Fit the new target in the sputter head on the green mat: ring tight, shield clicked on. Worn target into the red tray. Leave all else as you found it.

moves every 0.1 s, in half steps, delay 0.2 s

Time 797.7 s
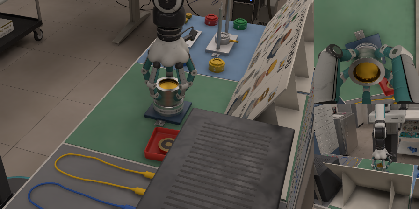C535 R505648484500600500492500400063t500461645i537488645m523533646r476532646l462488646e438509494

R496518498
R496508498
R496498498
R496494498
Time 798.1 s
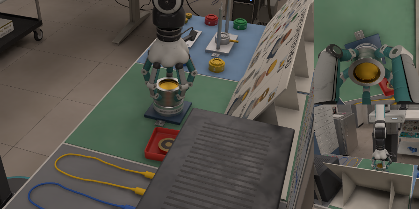C535 R505648484500600500493500400063t500461645i537488645m523532645r476532646l462488646e438510494

R496492498
hold
hold
R496496500t500513495i481506493m488484493r512484493l519506493
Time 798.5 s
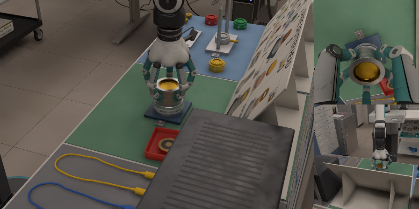C535 R505648484500600500492500400063t500461646i537488645m524532645r476532646l463488646e438509494

R496498500t500501500i499500500m499500500r500499500l501500500
Rt500499500i501500500m500501500r499500500l499500500
hold
Rt500500499m500499500r500500499
Rt500499500i500500499m500500499r499500500l499500500
Rt500495500i504498500m502503500r497504500l495498500
R498496498t500490500i509496500m505507500r494508500l490496500
R498488498t500488501i512495501m508511501r494510501l489496501
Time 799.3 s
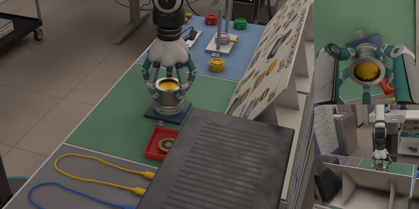C535 R505648484500600500492500400071t500457646i541487646m526535646r474535646l459487646e438509494

R498476498t500488501i512496501m507510501r494510501l489496501
R498462498t500489500i511497500m507509500r494509500l489497500
R498454498502500498500t500489500i510497500m506509500r493509500l489497500
R496448498507500488500t500489500i511497500m507509500r493509500l489497500
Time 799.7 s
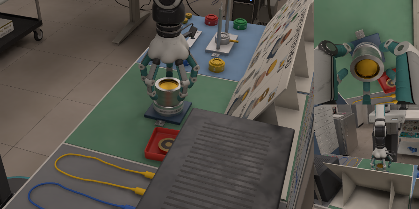C535 R505643484500600500492500400099t500442647i555482647m534547647r467546647l446482647e436506494

R494444498515500477500t500491500i509497500m506508500r494508500l490497500
R490442499517500473500i506498500
R486444499517500471500
R482446499519500471500
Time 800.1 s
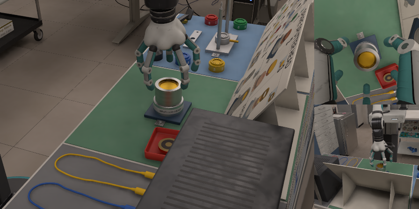C535 R505632484514599508493509401123t500430646i566479647m541556647r459556647l434479647e427496493

R478446499519500471500
R474448499519498471500
R468452502519498471500
R462456502519500471500
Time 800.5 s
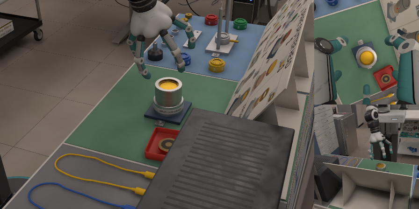C535 R501621484534592521497523403124t500430646i567479647m542557647r459557647l433478647e415486490

R456462504519500471500
R456468504519500471500
R458474504517500471500
R464482502517500471500
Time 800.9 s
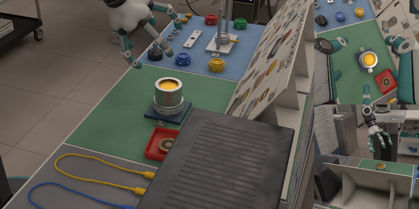C535 R493612486552579532503536407124t500430646i567479647m542557647r459557647l433478647e405480489

R470490501517500471500
R484494501511500481500
hold
R498498500
